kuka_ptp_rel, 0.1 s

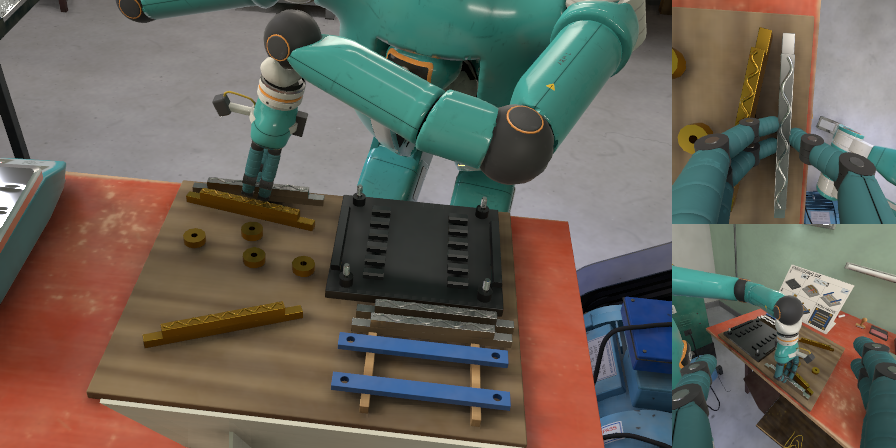R joints 21 67 95 143 -45 86 -88, 247 -266 317, 63 71 -32, 78 -58 23, 126, tips 0 -75 146, 12 74 147, -12 74 147. L joints 111 19 -62 96 -102 92 -66, 406 -159 36, 5 -20 -98, -97 -26 1, 6, tips 0 12 145, 12 -12 146, -12 -12 146. Torso joints 346. Base. Camera 1238 272 725, -73 -27 -63, -38 93 3

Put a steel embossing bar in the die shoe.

L: PTP_REL {A1 0.84, A2 0.05, A3 0.68, A4 -0.14, A5 0.84, A6 0.65, A7 0.10}
L: GRIP(0.0)
